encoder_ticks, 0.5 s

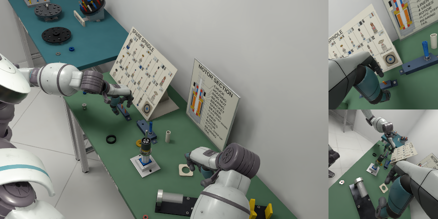R joints 75 55 -28 107 101 -92 -47, 640 -286 218, 0 1 -100, 4 100 1, 27, tips 24 25 133, 25 91 135, 9 54 93. L joints 54 57 -34 131 26 -84 61, 635 273 69, 8 0 -100, -98 -18 -8, 28, tips 22 -25 153, 22 -92 154, 8 -54 93. Torso joints 393. Base. Camera 162 -707 1143, 42 57 -70, 84 -54 7
2901,2677,1732,3261,3194,996,1519,27,24,25,133,25,91,135,9,54,93,2657,2691,1662,3534,2343,1091,2740,28,22,-25,153,22,-92,154,8,-54,93,393,0,0,2048

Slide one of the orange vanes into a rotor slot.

2902,2676,1732,3261,3193,996,1519,28,24,25,133,24,91,135,9,54,93,2655,2692,1663,3520,2340,1104,2734,21,22,-32,153,23,-86,154,9,-54,92,393,0,0,2048
